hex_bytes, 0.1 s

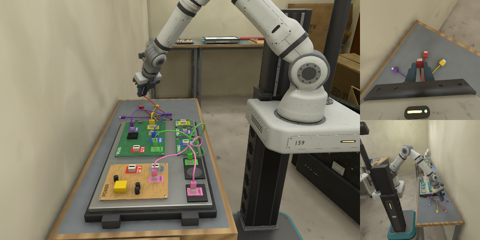R -174 371 1133, -35 83 44, 77 -1 63, 19. Base. Camera 468, 0 41 91, 100 1 0

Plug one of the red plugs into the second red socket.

7FE7AA7B18607CB74AFFF800800800
